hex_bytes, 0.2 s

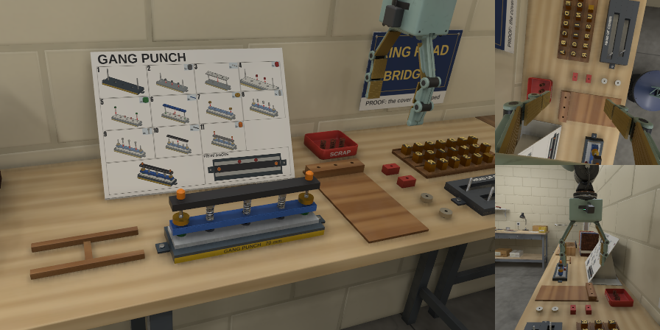R 335 344 938, -1 100 2, 36 2 -93, 137. Camera 533, 3 48 88, 100 -6 0

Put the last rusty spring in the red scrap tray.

8028A380E8077F680008E
